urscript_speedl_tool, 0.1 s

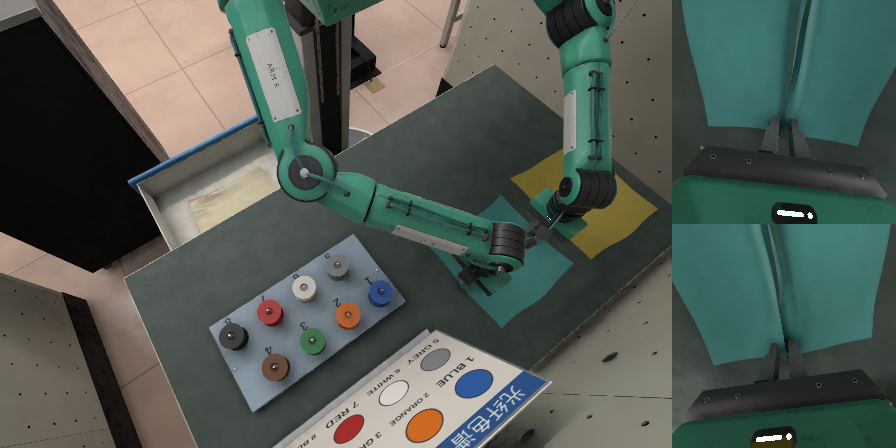R 289 796 225, 1 100 0, 56 -1 -83, 14. L 472 796 342, 0 100 0, -56 0 83, 14. Base. Camera 1610, -2 91 42, 100 2 0

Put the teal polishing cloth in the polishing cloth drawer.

speedl(in_tool([0.000, 0.000, 0.000, 0.01, 0.00, -0.03]), a=5) # right
rq_move(234) # right
speedl(in_tool([0.000, 0.000, 0.000, 0.00, 0.00, 0.00]), a=5) # left
rq_move(233) # left
set_base([0.000, 0.000, 0.00])
